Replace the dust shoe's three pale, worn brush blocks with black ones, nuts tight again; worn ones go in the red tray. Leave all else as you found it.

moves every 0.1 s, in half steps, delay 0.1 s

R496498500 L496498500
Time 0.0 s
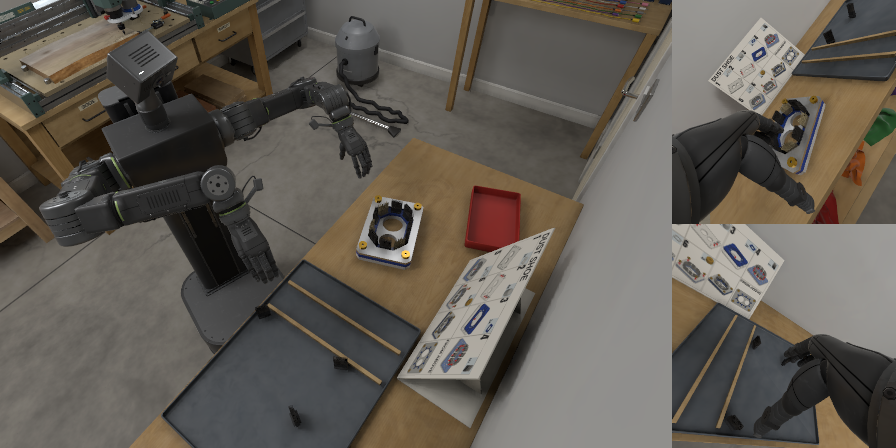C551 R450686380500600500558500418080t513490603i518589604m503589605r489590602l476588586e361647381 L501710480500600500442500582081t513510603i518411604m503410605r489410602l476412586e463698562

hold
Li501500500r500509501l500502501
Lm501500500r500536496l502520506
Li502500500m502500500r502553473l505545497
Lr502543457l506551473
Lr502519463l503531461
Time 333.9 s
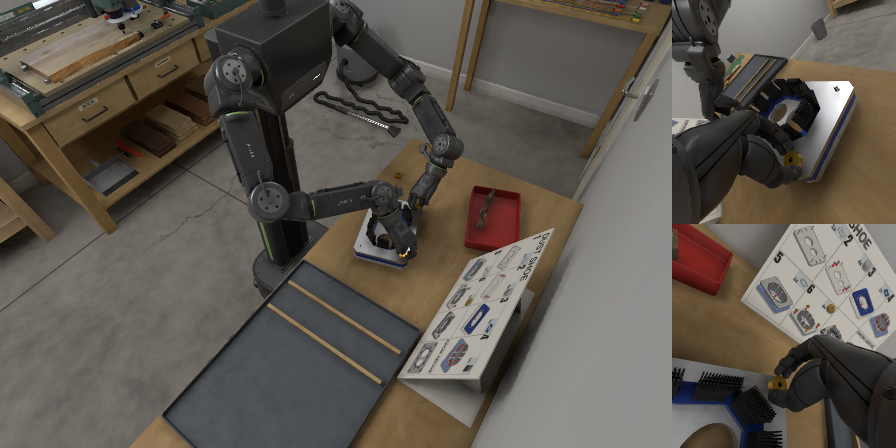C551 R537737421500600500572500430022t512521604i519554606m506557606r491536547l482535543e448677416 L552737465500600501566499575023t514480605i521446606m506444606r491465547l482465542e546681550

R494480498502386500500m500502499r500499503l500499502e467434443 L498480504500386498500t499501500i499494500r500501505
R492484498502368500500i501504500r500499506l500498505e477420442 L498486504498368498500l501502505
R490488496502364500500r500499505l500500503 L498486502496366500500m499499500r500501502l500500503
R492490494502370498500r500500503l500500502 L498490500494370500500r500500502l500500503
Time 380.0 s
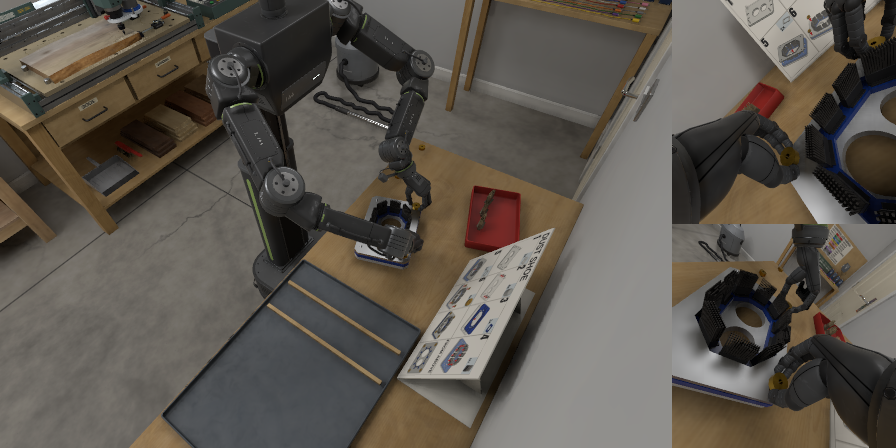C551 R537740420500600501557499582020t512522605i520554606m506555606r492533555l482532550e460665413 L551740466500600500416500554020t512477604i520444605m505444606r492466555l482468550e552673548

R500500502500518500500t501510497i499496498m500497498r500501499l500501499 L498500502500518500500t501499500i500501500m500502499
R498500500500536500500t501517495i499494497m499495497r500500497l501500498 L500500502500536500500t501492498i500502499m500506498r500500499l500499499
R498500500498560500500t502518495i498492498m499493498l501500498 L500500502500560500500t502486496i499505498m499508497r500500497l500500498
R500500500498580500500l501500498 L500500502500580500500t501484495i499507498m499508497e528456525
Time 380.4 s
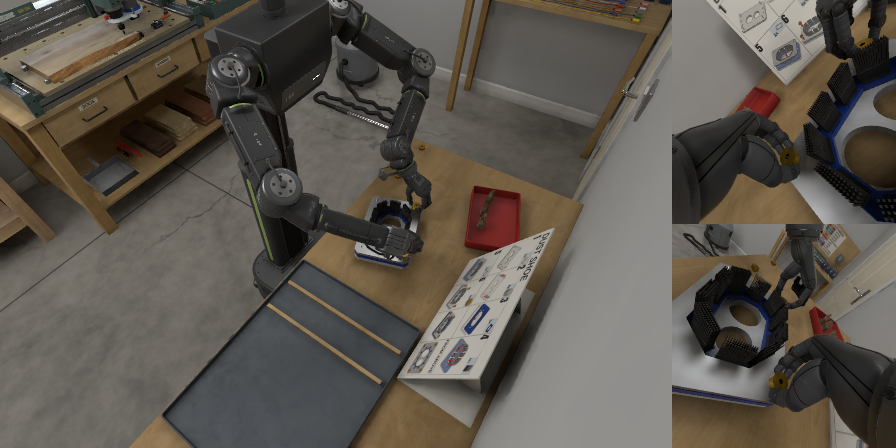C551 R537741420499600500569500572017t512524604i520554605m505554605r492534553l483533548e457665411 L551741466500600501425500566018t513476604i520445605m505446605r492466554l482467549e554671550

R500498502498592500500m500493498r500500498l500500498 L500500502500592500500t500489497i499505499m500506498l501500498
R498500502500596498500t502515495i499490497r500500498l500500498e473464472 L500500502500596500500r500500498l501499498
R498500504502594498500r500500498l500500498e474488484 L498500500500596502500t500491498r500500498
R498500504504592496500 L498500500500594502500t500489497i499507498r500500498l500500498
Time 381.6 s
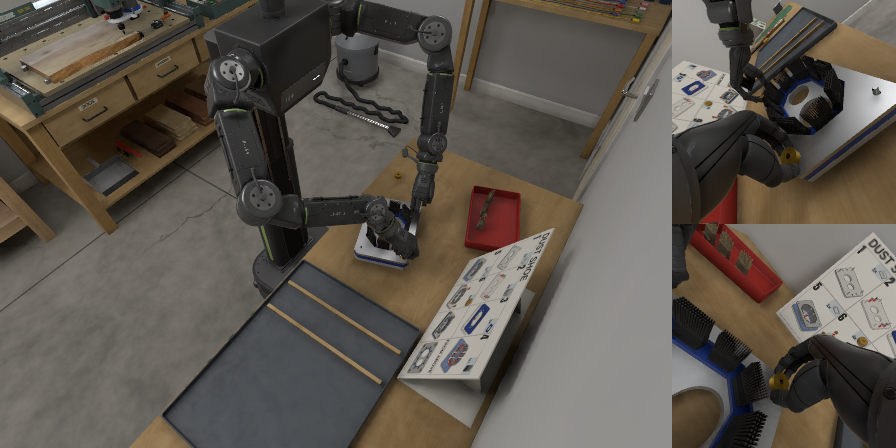C551 R537741420500600500593500462017t510523604i520553605m505554605r492534548l482535543e446670410 L551741465500600499534501594017t514475604i520445605m505447605r491465548l482465543e561637531

R500500504500546500500t505517495r499501499 L500498504502546500500t499486495i499507498m500506497r500499499e490504476
R500498504500566500500 L500498504502564500500t498491497i499506498m500504498e488516474
R500498504500574502500e535530533 L500498504502572500500r500499499
R500498504500566502500 L500498504502564500500e488528480
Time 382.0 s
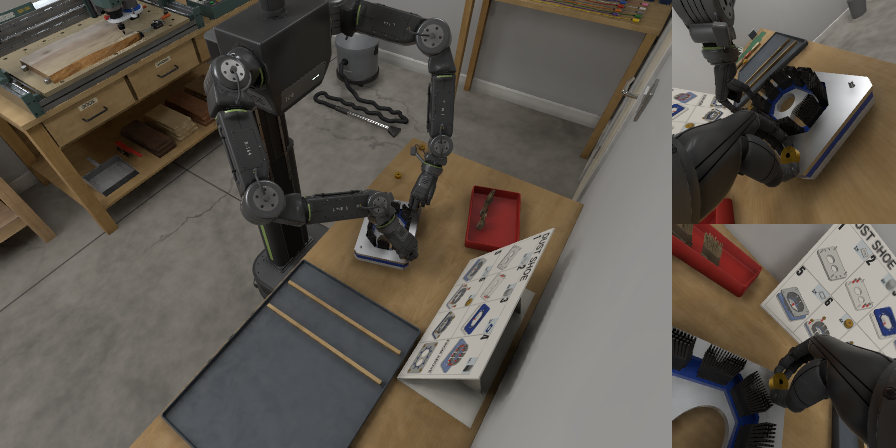C551 R537741420501600501578500437017t511523604i520553605m505554605r491535547l482535543e448674413 L551741465500600500560500580017t513475604i520445605m505446605r491464547l482465543e559639528

R500498504498546502500 L502498506502544498500t499488496m500505498
Lt499487496i499507498m500506498
Lt499489497
L498498504500504500500t499488497i499508498
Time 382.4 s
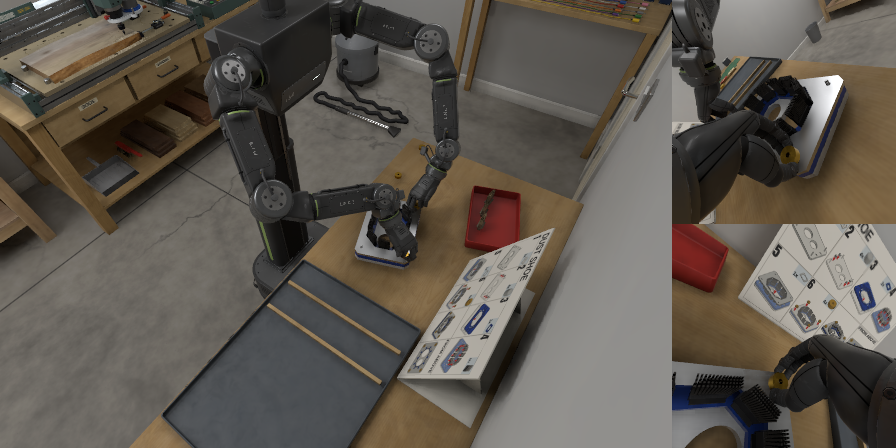C551 R537741420500600500564500423017t511524604i520553606m505554605r491535547l482535543e451676416 L552741466501600501574499568017t512474604i520444605m506446605r491464547l482465543e558641526

Lt500487496i499509498m499507497
R498500502500502500500
Lm500507497
hold
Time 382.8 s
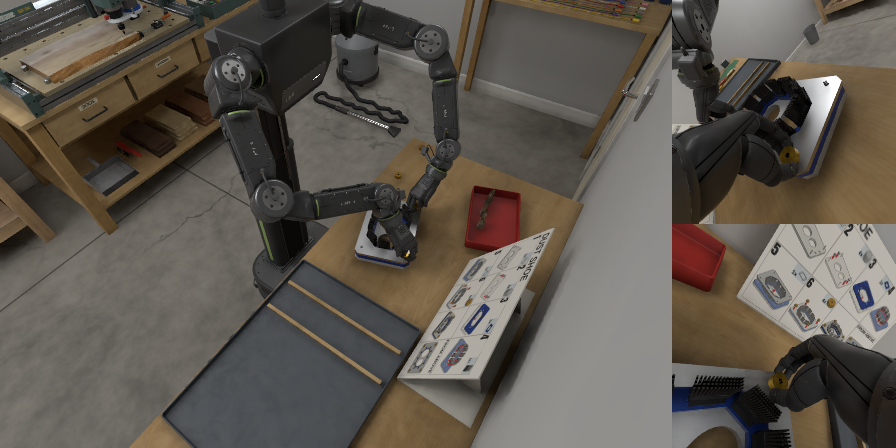C551 R537741420500600500564500423017t512524604i520553606m505554605r491535547l482535543e452676416 L552741466500600501574499567017t512474604i520445605m505446605r491464547l482465543e558641526

hold
Rt502508498i499495498m500497498 Lt500494498i499504499m500504499
R498498502500498500500t499500500i500499500m500500501 L500498502500498500500t501500500i500499500m499500500e502510510
R498492502500494500500t500499500i500501500m500501500e504490492 L500492502500492500500t500501500m499499500
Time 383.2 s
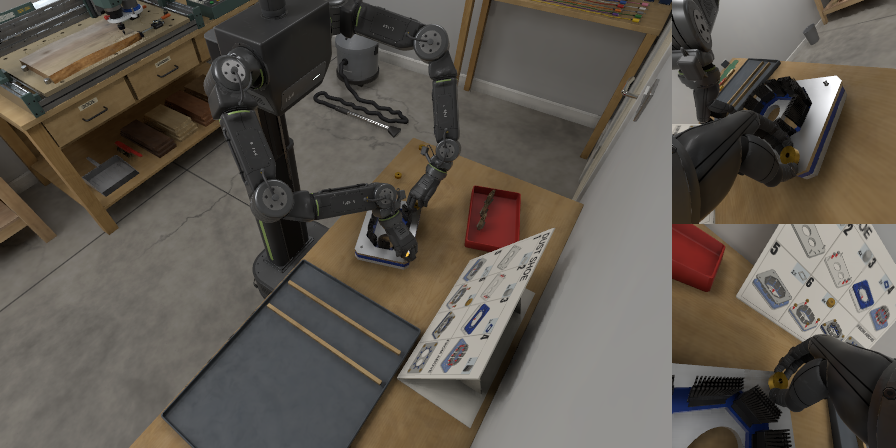C551 R537741420500600500564500423018t512523604i520554605m505554605r491535547l482535543e452676416 L552741466500600501574499567018t512475604i520444605m505445605r491464547l482465543e558641526

R498484502500488500500t500498500i500502500m500501500 L500486502500486500500t500501500i500499500m500499500
R498478502500474500500t500498500i500502500m500502500 L500478502500474500500t500502500i500498500m500498500e512486526
R500472502500456500500t500497500i500502500m500503500 L498472502500456500500t500503500i500498500m500498500e515472528
R498474502500422500500i500503500m500503500 L494474502498424500500i500497500m500497500
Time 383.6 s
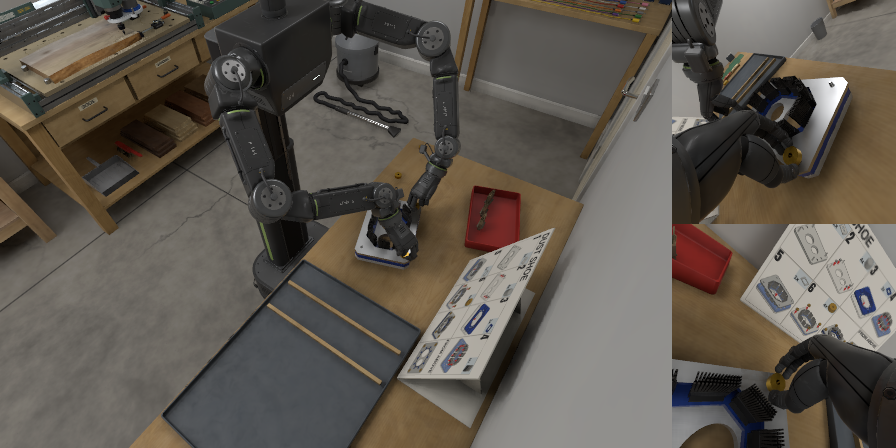C551 R538738420500600500572500431024t511521604i520557606m505557606r491535547l482535543e450674413 L552738466500600501566499575023t512477604i520441605m505443606r491464547l482465543e560639530

R498480502500390500500t501499500i500503500r500499503l500500501 L494478502498392498500t500502500i500499500r500500501l500501501
R496486502500372500500l500498505 L492484502498372500500t500502501r500502505l500502504
R496488502502366500500m500501500r500499506l500499503 L494488502498366500500r500501504l500501503
R496490498502374498500e525416468 L496492504500372500500t501501500r500501506l501501505e504510514
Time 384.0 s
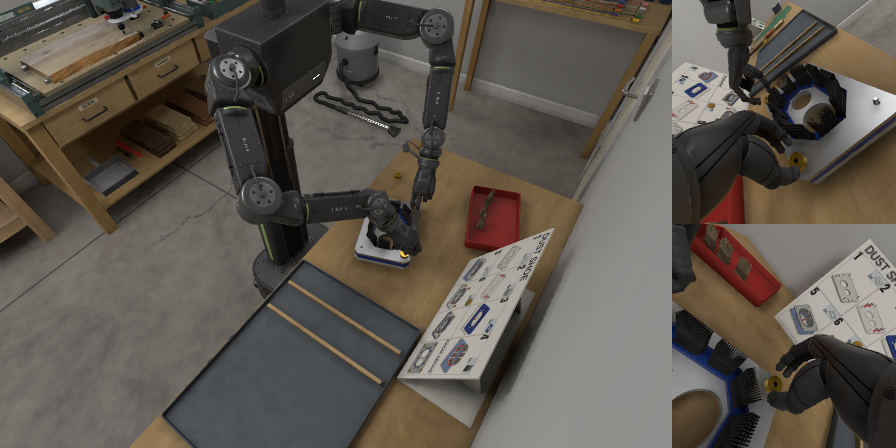C551 R537737421498600500599502485027t512519604i520560606m505559606r491534551l482534547e447665407 L551735465500600500512500599027t512480605i520440606m505441606r492466550l482467545e562633533

R500490494502386496500l501499502 L498498506500384498500e504540522
R504492492500396494500r500500502l501499503 L498502508502394498500r500501504l500500503e505570536
R506498494500392496500 L498508508502390500500t500501500r500500502e494596526
R504504500502376496500r500500501 L498514508502376500500l500500501
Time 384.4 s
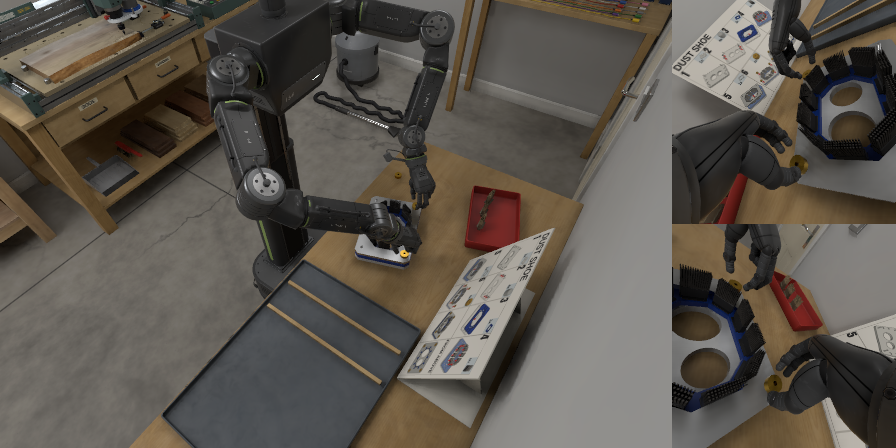C551 R537736420498600498590503543027t512519604i520560606m505560606r491534555l482533549e451658405 L551735465500600500453500588028t513480604i520440606m505441606r492466555l482467549e562641537

R502512506504388496500l500500501 L498520508502390500500
R500518508506422494500 L498526506502424498500
R500522506 L496526504500462498500
R498518504i500498500m500499500 L496522502i499501500m501502500
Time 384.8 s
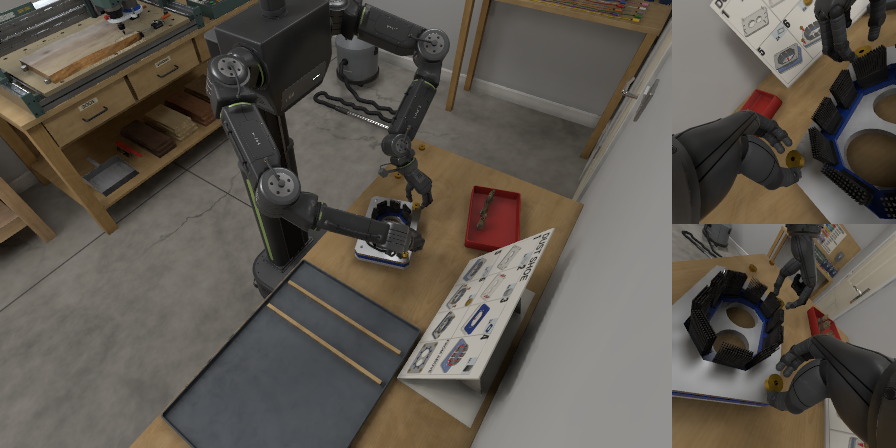C551 R537739420500600500561500580027t512519604i520560606m505560606r491534555l482533550e459664412 L551739466500600501418500557028t513481604i520440605m505441606r492466556l482467550e559652536

R498512504t500504501i500494500m500494500 L496514502t500495500i499506500m501506500
Ri500494500 Li500506500
Rt500505500i500493500m500494500 Lt500495500i500506500m500506500
Rt500501499i500493499 Lt500496500i500501500m500501499
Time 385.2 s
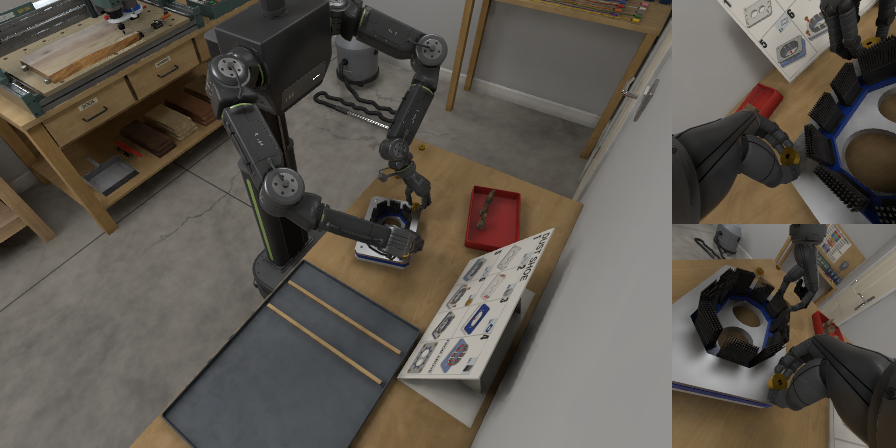C551 R537740420500600500559500581020t512522605i520554606m505555606r491534555l482533550e460665413 L551740466501600500416500555020t513477605i520445606m506445606r492466556l482467550e559654535

R498500502500508500500t501505499i500498499m500498499 L498500502500508500500t500496499i499503499m499504498
R498500502500522500500t501512497i499496498m500496498r500500499l500500499 L498500502500522500500t501490497i499506498m499507497r500500498l500500498
R498500500500544500500t502518495i498494498m500493497r500500497l501500498 L500500502500544500500t501484495i499509497m499510496l501500498
R498500500500568500500t502520494i498491497m500492496e463482473 L500500502500568500500t501486496m500508497r500500497
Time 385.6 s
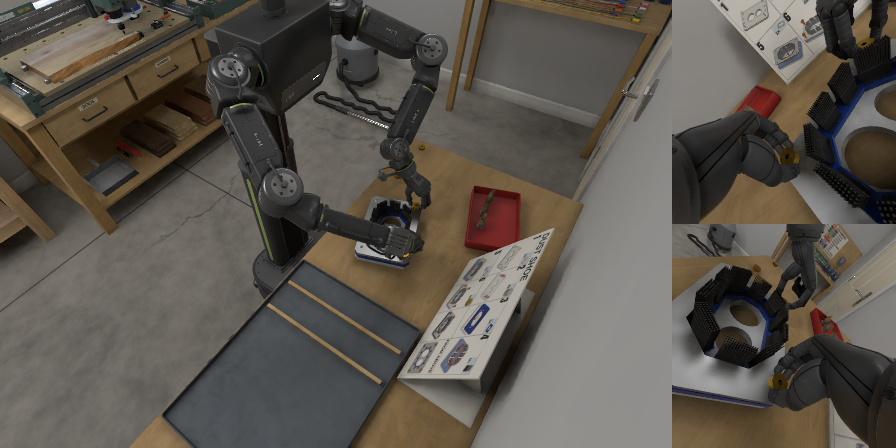C551 R537741420500600500566500575018t512523605i520553605m505554605r491534554l482533549e458665412 L551741466501600500422500562017t513476604i520446605m505446605r492466554l482467548e559653536

R500500500500584500500l501501498 L500500502500584500500t500490497i499506498m500506498l501500498e517476536
R500500502500592500500t502518495r500500498l501500498 L500500502500590502500t500489497m500506498r500500498
R498500502502590500500t502517495r500500498l500500498e488456474 L500500504500592502500t500487496i499507498m500508497r500500498l500500498e513476528
R498500504502588498500e484480484 L500498502500590502500t500485495i499508498r500500498l500500498
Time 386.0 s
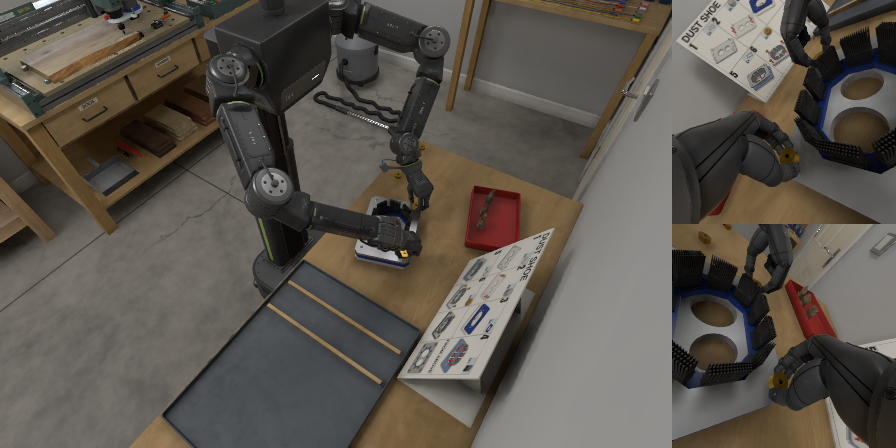C551 R537741420499600499592502538017t512524605i520553605m505553605r492534551l483533546e453659407 L551741466500600501457500590017t513476604i520446605m505446605r492466552l483467546e562649541

R498500506504586498500r500500498l500500498 L500500502500588500500r500500498
R498498506502590496500 L500500502500590500500r500500498l500500498
R500498504500594496500r500501498l500501498 L500500502500594500500r500500498l500499498
R500498500498600496500 L502498502500598500500
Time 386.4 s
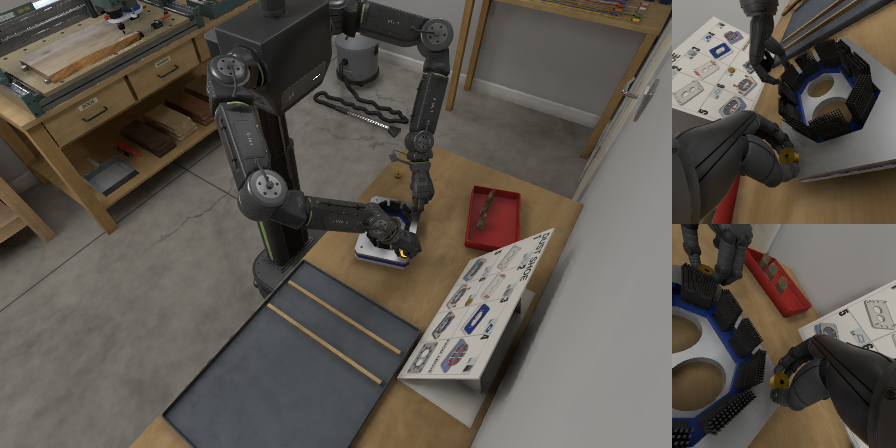C551 R537741421499600501600501493017t509524604i520553605m505555605r492534549l482533544e449663407 L551741466501600501504499600017t513476604i520447605m505447605r492466549l482467544e562642538

R502498500498604498500t507517495m499490497r500501498 L502496502500600502500e479466426
R502498500498604498500 L502496502500600502500i499506498r500499499l500499499e479492442
R502498500498602498500 L502498504502598500500e481516458
R500498502498584498500e535530535 L502498504504580500500
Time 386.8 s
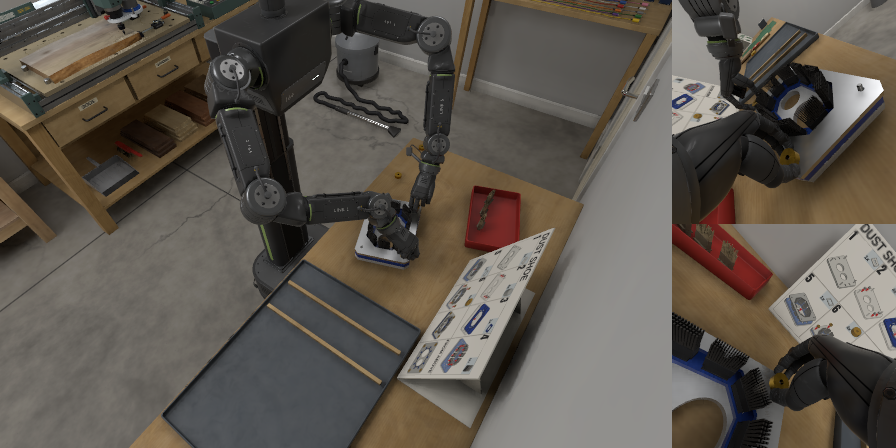C551 R538741420500600501582501443016t511524605i520552605m504553605r492535548l482534543e449672412 L551741466500600499553501584017t514477604i520447605m505447605r492466548l482465543e560638529

R500498502498562500500 L502500504504560500500e488528482
R500498502498538500500 L502498504502536500500t498484495r500499499
hold
L502498502
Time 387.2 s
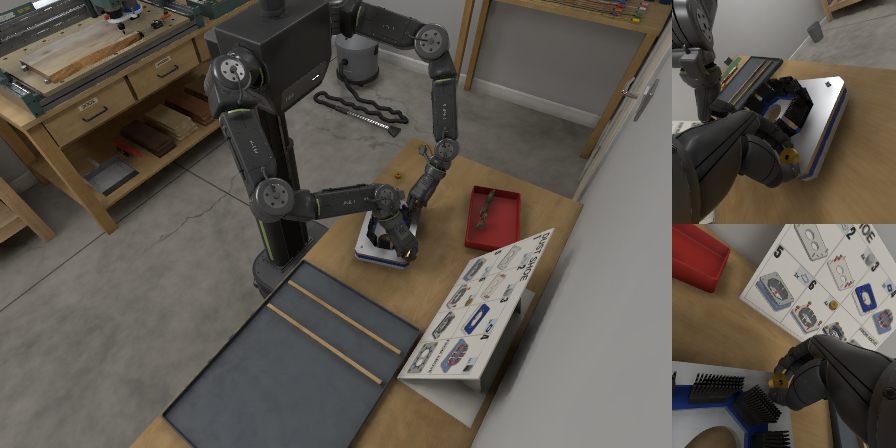C551 R538741420501600500564500424016t512524605i520552605m504553605r492535548l482534543e453674415 L551741466500600500574500568017t513476604i520447605m505446605r492465547l482465542e558641527

Lt498490497i500504499m500505498r499499500
hold
Lt499488497i499505499m500506498
Rt502513496i499493498m501494498r500501500l500501500 Lt499490498i499505499m500505499
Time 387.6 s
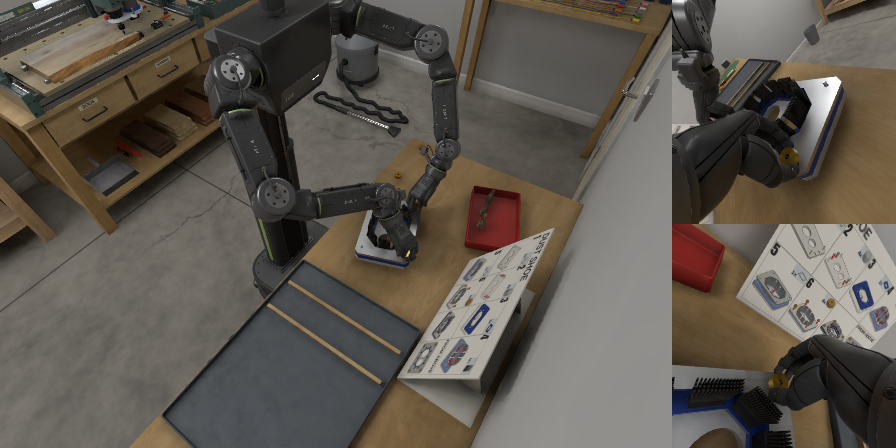C551 R538741420501600500563500423016t512524605i520552605m504553605r492535548l482534543e453674415 L551741466500600500574500567018t513476604i520446605m506446605r491464547l482465542e558642527

Rt501505499i500498499m500498499 Lt500497499i500502499m500502499
R500498504500498500500t500499500i500501500m500501500r500499500l500499500 L500498502500498498500t500501500i500499500m500500499e502508504
R500492504500494500500t500499500i500501500r500499500l500499500 L500492502500494498500t500502500m500499500
R498486504500486500500t500498500i499502500m500502500 L500486502500486500500t499502500i500498500m500498500
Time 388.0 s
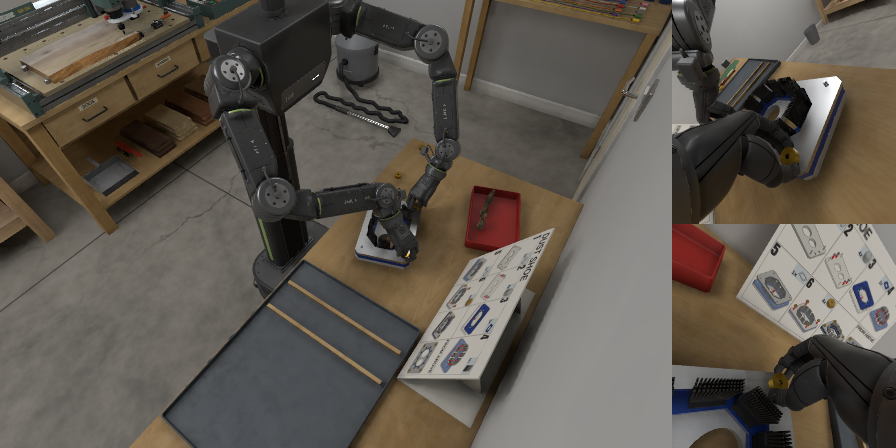C551 R538741420500600500564500423020t512522605i520554605m504555606r492534548l482534543e453674415 L552741466501600501574499568021t513478604i520445606m506444605r491464547l482465542e559642528

R498478502500474500500t500498500i500502500m500502500 L500478502500474500500t499502500i500498500m500498500e510482522
R498474502500456500500t500496500i500505500m500504500r500500501l500500501 L498474502500456500500t500502500i500497500m500497500e515476528
R498474500500424500500t500497500m501504499l501499502 L496474502500424500500m500498500e517464534
R496480500500392500500t501499500m501502500r500500504l501499504 L494478502498392500500t500501500m500498500r500501502l500501502
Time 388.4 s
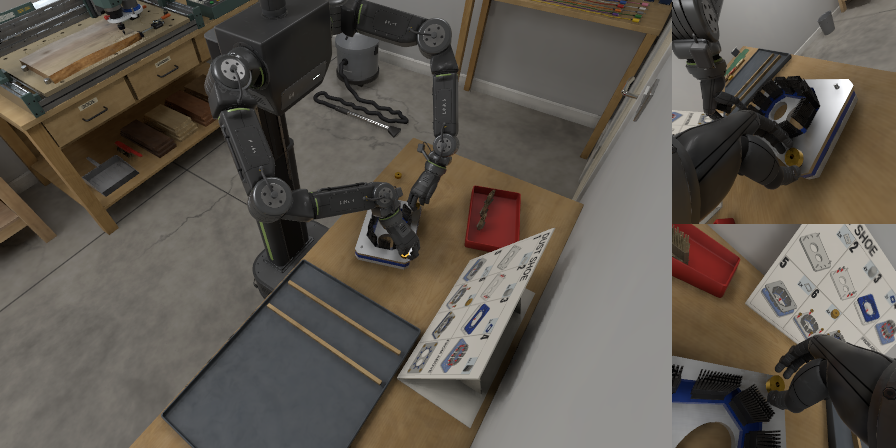C551 R538737421500600500578500438027t512519605i520558605m504559606r492534549l482533544e450671412 L552737466501600501558499581026t513480604i521441606m506441606r491464547l482465542e561638532

R494484500502372500500e481426452 L494484502498374500500t500501500r501502503l500501504
R494488502502366500500e505410458 L494488502498368500500r500502505l500501503e502476506
R496490498502376498500r500500502l500500501e529412471 L498494504498376498500i499500500r500500504l501501505e504504510
R500492494500392496500l500500501 L498500508500388498500t500501500r500500502e504534520
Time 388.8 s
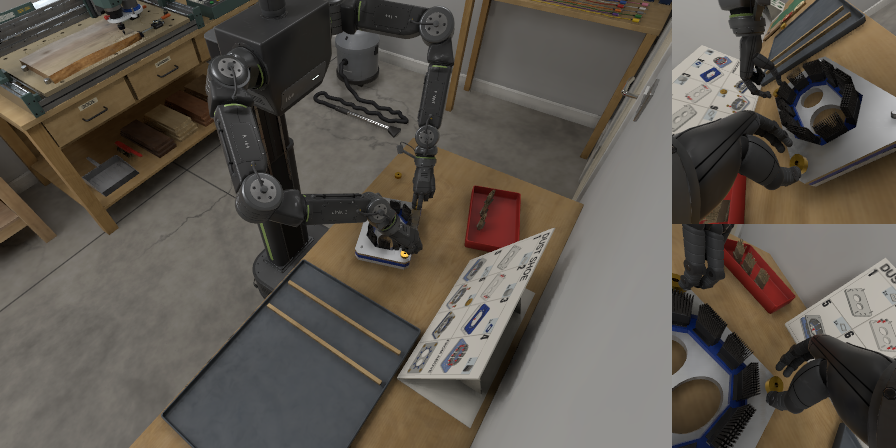C551 R537736422497600500600503502028t513519605i520559605m505560606r492534552l482533547e449659405 L551735465500600499495501600027t513480604i520441606m506440606r491466552l482467547e562633534

R504492490500404494500r500500502l500500501 L500502510502400498500r500500502e505560532
R506496494500402496500l500500501e524528522 L498506508502398500500e499586530
R504504498502384498500r500500502l500500502 L498512508502384500500r500500502l500500501e486598508
R500512504504386496500 L498518506502390500500e478588486
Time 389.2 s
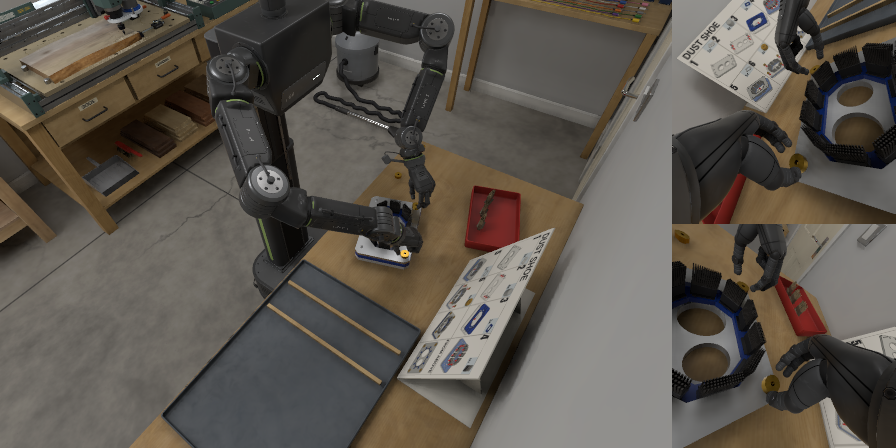C551 R538736419498600498585503552028t513519605i520559605m505560606r492534554l482533549e453659406 L551736466500600500442500582028t513481604i520441606m506440606r492466554l482467549e562643538

R498518508506416496500 L498524506502420500500
R498520508 L498526504r500500501
R498520506 L498524502500482498500
R498514504500494498500t500506500i500494500m500494500 L496516502t500496501i500506500m500506500
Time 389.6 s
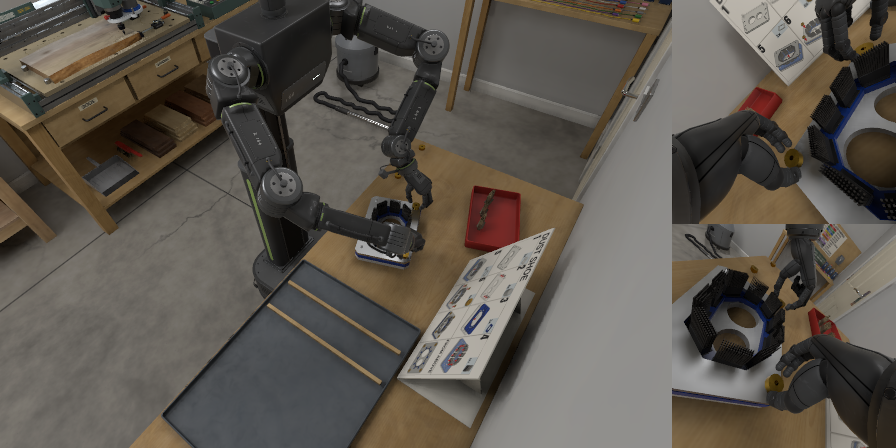C551 R538740420500600501561500579028t513519605i520559605m505559606r492534555l482533550e459664412 L551740466500600501418499557028t513481604i520441606m506440606r492466555l482467550e559652536

hold
Rt500506500i500494500m500494500 Lt500495500i500506500m500506500
Rt500500499i500494500m500494500 Lt500494499i500501499m500501499
R500500502500506500500i500494499m500499499 L498500502500508500500t500494499
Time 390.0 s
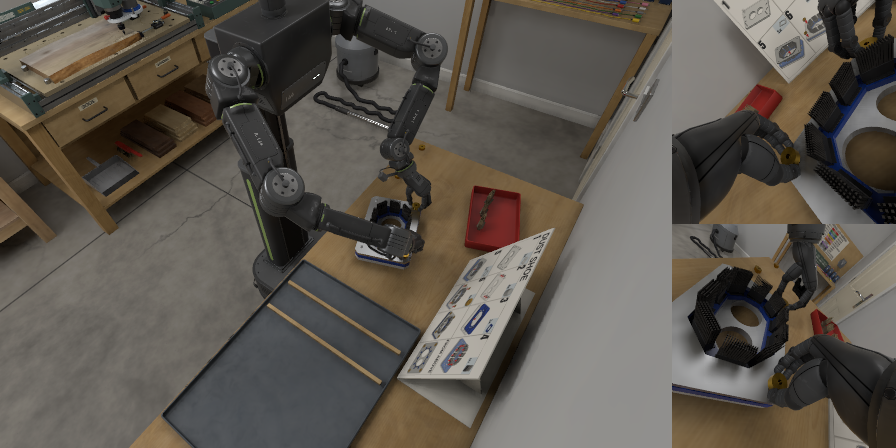C551 R538741420500600501561499580019t513522605i520553606m505554606r492534555l482533550e460665413 L551741466501600501418500557020t513477605i520444606m506444606r492466555l482467550e559653535

R498500502500520500500t500507498i499498499m500497498 L498500502500520500500t500494498i499506498m499505498
R498500500500540500500t500515497i499497498m500495497r500500499l501500498 L500500502500540500500t501489497i499511498m499509498r500500498l500500498
R498500500498562500500t501519495i498495498m500493497r500500497 L500500502500562500500t501484495i499513497m499511497e515484532
R500500500498580500500i499494498 L500500502500580500500m500509497r500500497l501500498
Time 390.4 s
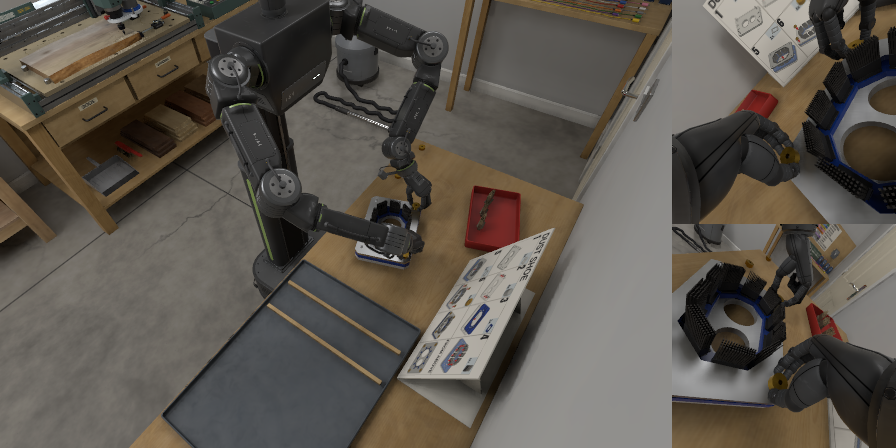C551 R538741420500600500573500568017t513523604i520552605m505554605r492534554l482533549e456665411 L551741466501600501428500569017t513476605i520446606m505446605r492466554l482467549e560651537

R500500502500588500500i499493498m499491497r500500498l501500498 L498500502500588502500t501483494i498509497l501499498e515484540
R498500502502592498500t501517495i498491497m499490496r500500498e482462474 L500500502500592502500r500500498
R498500504502592498500r500500498l500500498e482486486 L500500502500592502500r500500498l500500498
R498498504502592498500r500500498l500500498 L500500502500594500500
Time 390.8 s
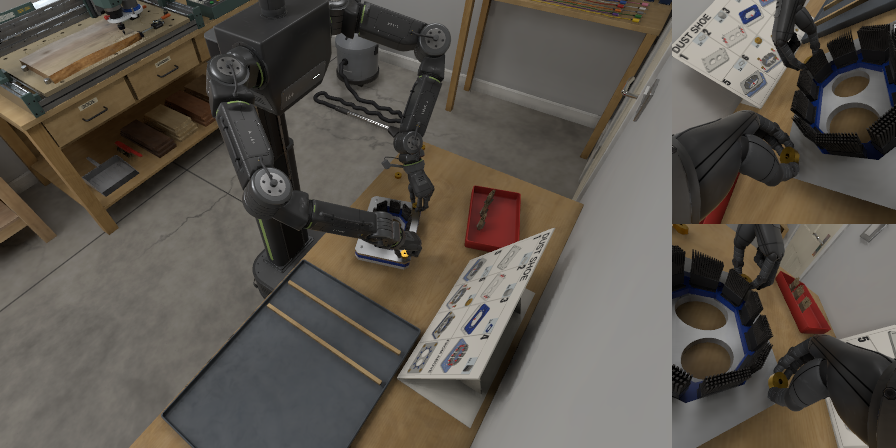C551 R538741420499600499596502527016t513524604i520552605m505553605r492534551l483533547e452659406 L551741466500600501468499595017t513475604i520446606m505446605r492466551l482466546e562648542

R500498504502594498500r500500498l500500498 L498500502500596500500t501484495i498511497r500500498l500500498
R500498502500598496500 L500498502500598500500
R500498500498600496500t503517495i499493498r500500498l500501498 L500498502500600502500i499510497r500500498l500499498
R500498500498602496500 L500498502500600502500e479470432
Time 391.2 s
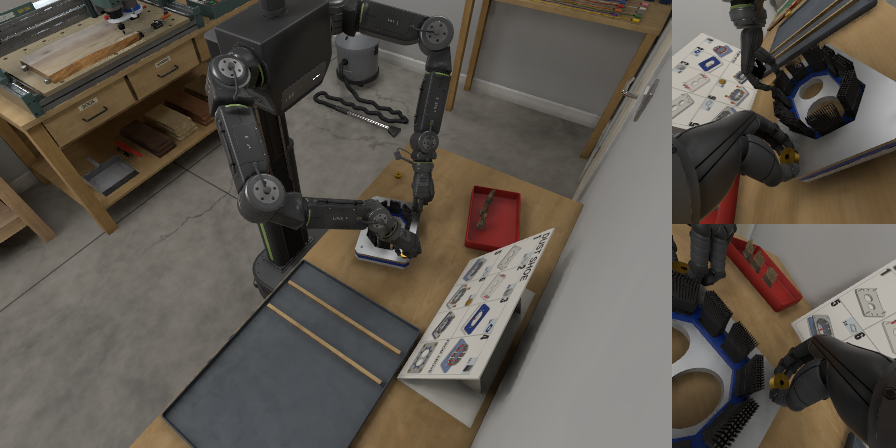C551 R538741421499600501598502478016t511524604i519552605m505554605r492534549l482533544e448667408 L551741466501600500518500598017t513476604i520447605m505447605r492466549l482466544e562639535

R500498500498602498500 L500498502500600500500e479496444
R500498502498598498500r499501499l500501499e533544541 L500498504502596500500t500483494i498508497m500507497r500499499l500499499e481518460
R500498502498582500500e537526533 L502498504504578500500
R500498502498560500500 L502498504504556500500e490528486
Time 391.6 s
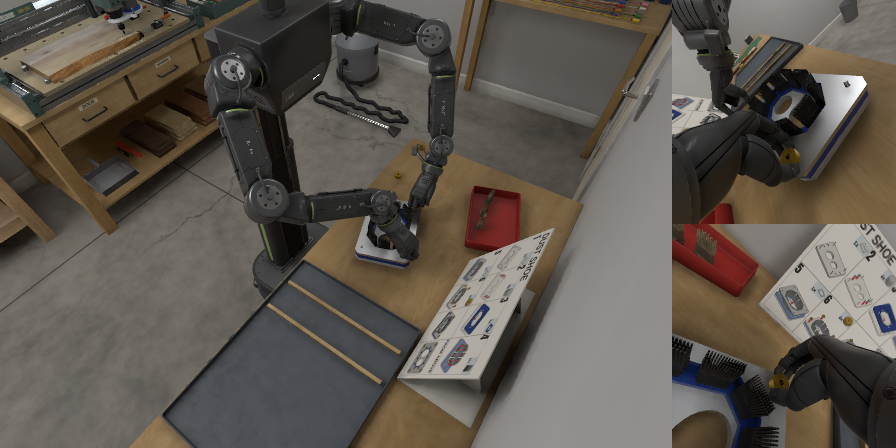C551 R538741420500600501575501433016t512524604i519552605m505554605r491535548l482534543e450674414 L551741466500600499564500577017t513476604i521447605m505447605r492465548l482465543e559639528

R498498502498536500500 L502498504502532500500
Rt504518495r500501499l500501500 Lt500483495i498510497r499499499
L500498504500506498500
hold
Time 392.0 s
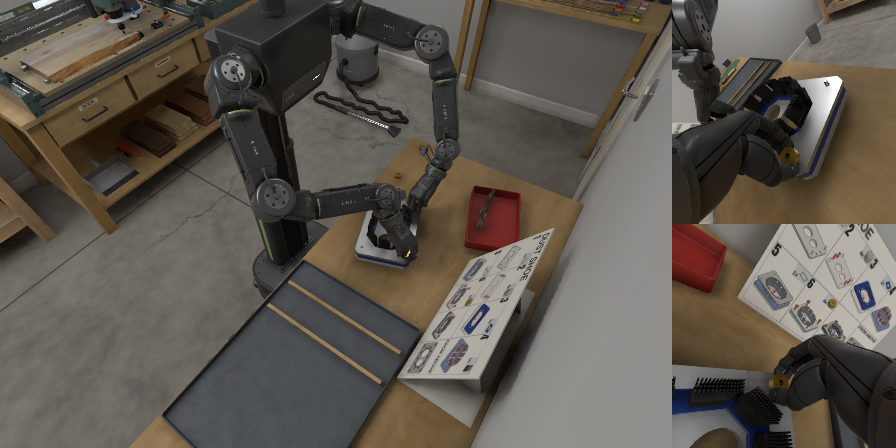C551 R538741420500600500563500423016t513524605i520552605m505554605r491535547l482535543e453675416 L552741466500600500574500567016t513475604i521446605m505446605r491465547l482465543e558642527

hold
hold
Rt501512496i499494498m500493497 L500498502500500500500t500489497i498508498m500506498
R500498502500498500500t500503499i500498499m500498499 L500498502500498500500t500497499i499502499m500502499
R500492502500494500500t500499500i500501500m500501500 L500492502500494500500t500501500i500499500m500499500e502500506
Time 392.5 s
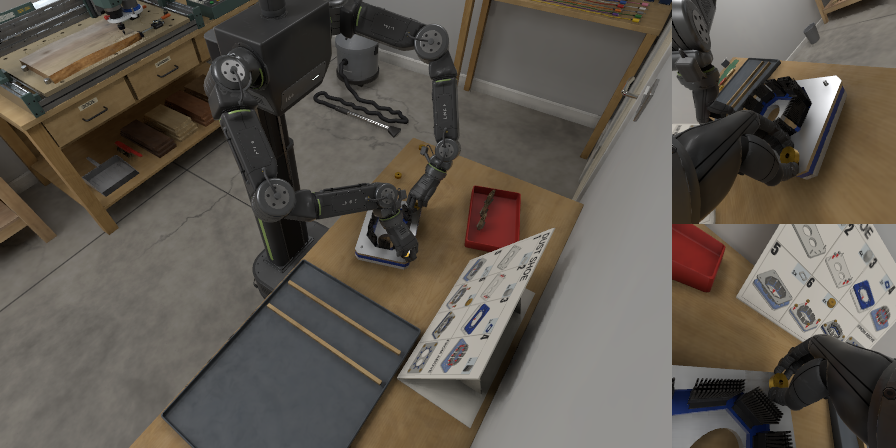C551 R538741420500600500563500423017t513523604i520552605m505554605r491536547l482535543e453675416 L552741466500600500574499567017t513475604i521445606m505445605r491464547l482465543e558642527

R500486502500486500500t500499500i500501500m500501500 L500486504500488500500t500501500i500499500m500499500e508498518
R500478502500474500500t500499500i500502500m500502500 L500478502500474500500t500502500i500499500m500499500
R498474502500456500500t500498500i500503500m500502500 L498472502500456500500t500503500i500499500m500498500
R496474502500424500500t500496500i500506500m500504500r500500501l500500501e471456461 L496474502500424500500t500504500i499497499m500496499r500500501l500500501
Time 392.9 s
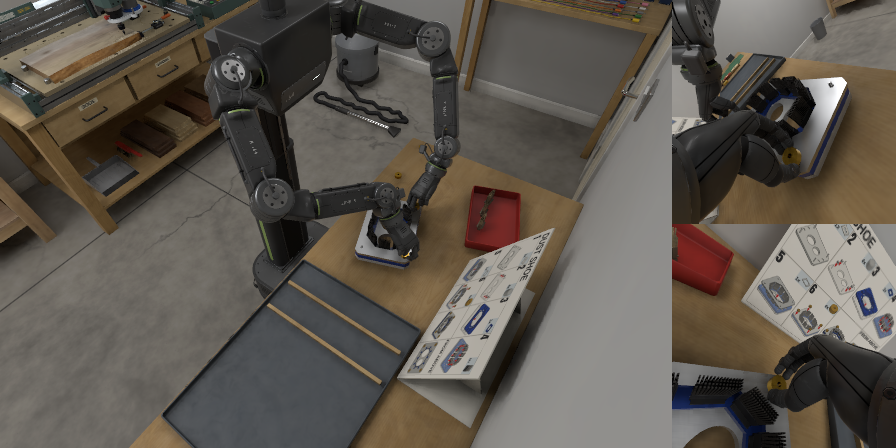C551 R538738420500600500572500431021t513521605i520555605m505556606r491536547l482535543e451673414 L552738466501600501566499575022t513477604i521442606m505443606r491464547l482465543e560639530

R494478502500394500500t500497500r500499503l500498502e469440453 L494478500498394500500m500497499r500501503l501502502
R492484500500372500500r500498506l501498505e481422450 L494484500498374500500t500502500l501503503
R490488500502364500500m501501500r500499505l500499503 L494488502498366500500r500501505l500501503
R494492498502372498500 L496494504500374498500t500501500m501500500l500500503e504506514
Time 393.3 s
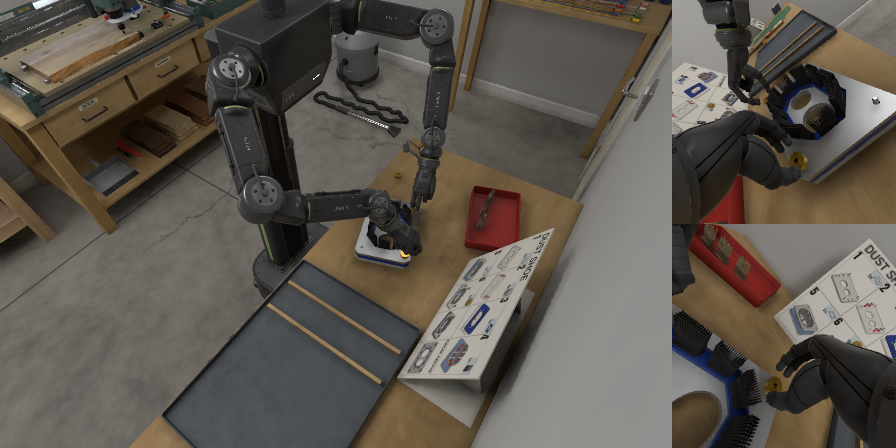C551 R537736421497600500599503484028t513519605i520559605m505560606r492534552l482533547e448663406 L551735465500600500512500599028t513480604i520440605m505440605r491466551l482467546e562633533

R498492494502388496500r500500503l500500501 L498500506500386498500i500501500r500500503l500500502e504540522
R504494490500400494500r500500502 L498504508502396498500e505572538
R506498492500394494500r500500502l500500501e530534525 L498508508502390500500r500500502l500500501e496592526
R506506500502380496500t500501500l500500501 L498514508502380500500l500500501e484596502
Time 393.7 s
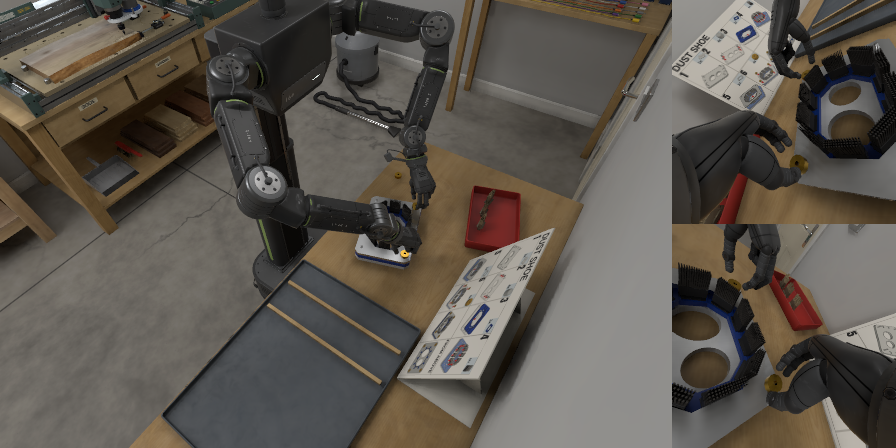C551 R537736420498600498591503541029t513518605i520560605m506560606r492534555l482533548e452657405 L551736465500600500454500589028t513481604i520441605m506440605r491466554l482467548e562641537

R500514506504398496500l500500501 L498520508500398500500l501500501e480578486
R498520508506432496500 L496526506r500500501l501500501
R498520506l501499502 L496526502500468498500l501500501
R498518504t500502500i500499500m500497500 L498520502t500499500m500501500l500500501
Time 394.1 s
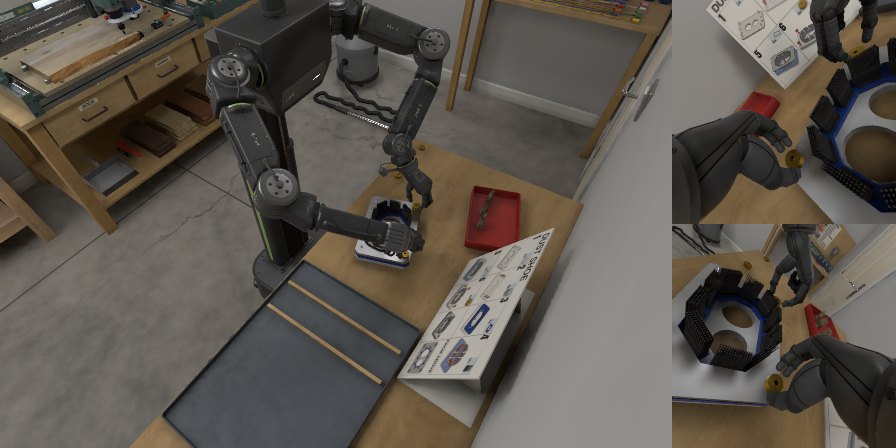C551 R537739420500600500565500576028t513519605i520560605m506560606r492534555l482533549e458664411 L551739466500600500421500561028t513481604i520441605m506440605r491466555l482467549e560651536

R498512504t500505500i500495500m500494500 L498512502t500495500i500504500m500504500
Rt500505500
Rt500505500i500495500m500494500 Lt500496500i500504500m500504500
Rt500499500i500495500m500499500 L498502500500502500500t500496500i499500500m500504500
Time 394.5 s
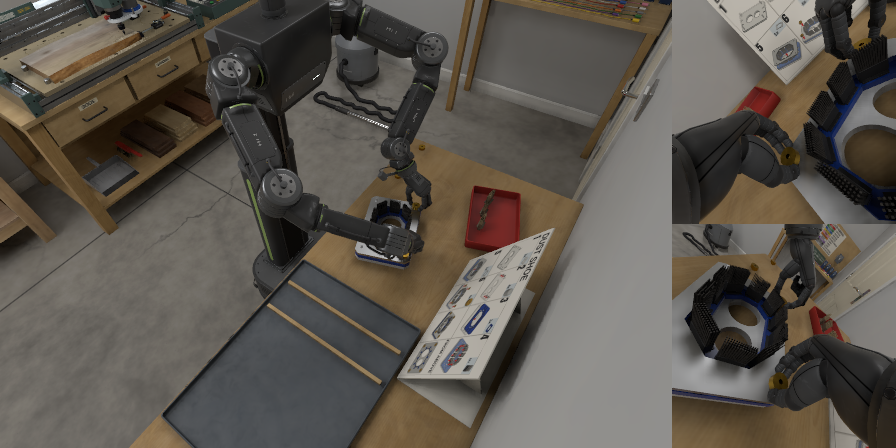C551 R537741420500600500564500577020t513522605i520555605m506555606r492534555l482532550e459665412 L551741466501600501419500559021t513477604i520444605m506444605r491466556l482467550e559652535

R498500502500510500500i500495500m500499499 L498500502500512500500t500501500i500499500m500504500
R498500502500526500500t500505499i500499500m500497499 L498500502500526500500t501496499i499502500m500501500
R498500500500554500500t501512497i499498499m499494498r500500499l500501499 L500500502500554500500t501490497i499505499m499503498r500500497l500500498
R498500498498580500500t501518495i499495498m499492497r500500497l500500498 L500500502500580502500t500492498i500504499m500502499l501500498e515484536
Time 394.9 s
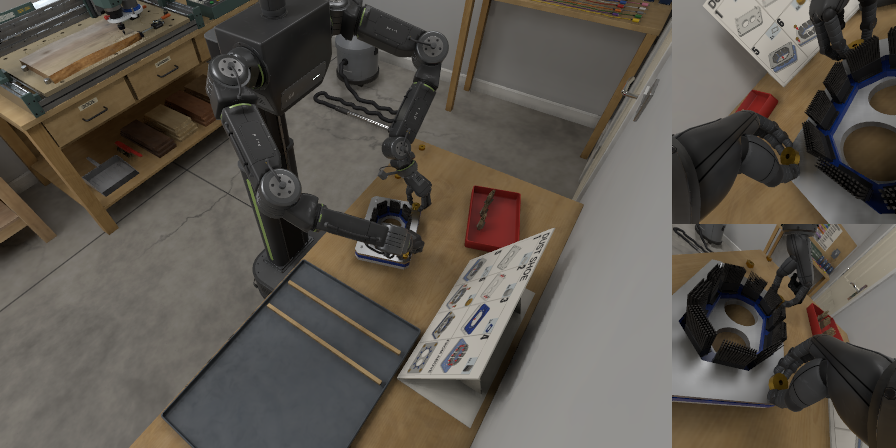C551 R537741420499600500572500570018t513523605i520553606m506554606r492534555l482533550e456665411 L551741466501600501427500568019t513476604i520444605m505445605r491466555l482467549e560651537

R498498500498594500500t502517495i499494498m499491497l501500498 L500500502500594502500t500492498i500504499m500503499e517482546
R498498502500598498500t501517495i499492497m500490496l501500498e474470474 L500500502500598500500t500491498i500505499r500500498l501499498
R498498504502598496500r500500498l501500498e468502489 L500500500500600500500t501489497m500504498r500500498
R498498504504602496500r500500498l500500498 L500498500500604500500t501488496i499507498m500505498r500500498l500500498
